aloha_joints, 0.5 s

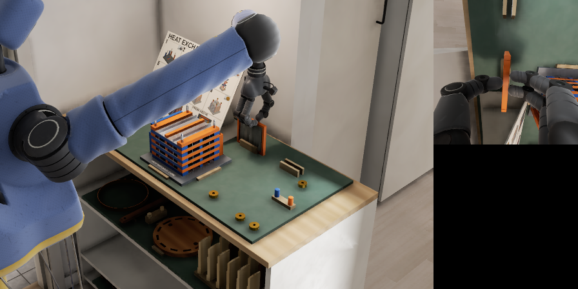R joints 120 26 -124 93 -69 25 -27, 839 -166 124, 0 -1 -100, -100 0 0, 10, tips 0 -17 159, 15 16 160, -15 15 160. Torso joints 609. Camera -580 -1558 1247, 57 64 -52, 75 -67 0
[2.086, 0.453, -2.164, 1.619, -1.206, 0.432, -0.467, 0.07, 0.000, -0.017, 0.159, 0.015, 0.016, 0.160, -0.015, 0.015, 0.160, 0.609]

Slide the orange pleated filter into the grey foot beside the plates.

[2.086, 0.453, -2.164, 1.619, -1.206, 0.433, -0.463, 0.00, 0.000, -0.013, 0.158, 0.015, 0.012, 0.159, -0.015, 0.009, 0.159, 0.609]
